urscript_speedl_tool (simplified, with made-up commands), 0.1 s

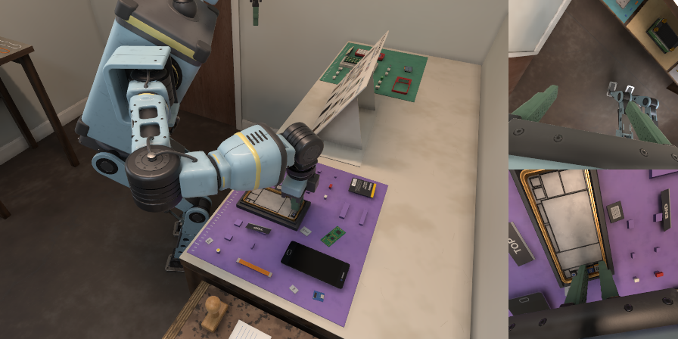R 113 654 586, 5 99 9, 45 -10 89, 18. L 6 480 1451, 0 100 0, 1 0 -100, 110. Base. Camera 689, 0 68 74, 100 0 0

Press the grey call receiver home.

right: speedl(in_tool([0.000, 0.000, 0.000, 0.00, 0.00, 0.00]), a=5)
right: rq_move(212)
left: speedl(in_tool([0.000, 0.000, 0.000, 0.00, 0.00, 0.00]), a=5)
left: rq_move(0)
set_base([0.000, 0.000, 0.00])
